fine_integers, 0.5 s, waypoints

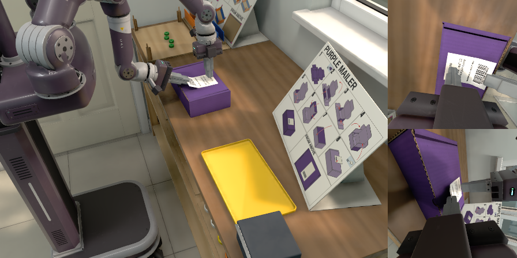R 446 24 95, 89 3 -45, 45 2 89, 0. L 540 26 98, -1 -11 -99, -100 -3 1, 0. Base. Camera 179 -1038 793, 20 74 -65, 95 -31 -7
44575,2366,9515,15208,15760,9681,14,53995,2637,9830,21953,-21252,1040,0,0,0,0

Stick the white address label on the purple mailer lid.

44547,2432,9532,15229,15780,9690,0,53926,2469,8359,21949,-21246,1158,50,-1,1,-1
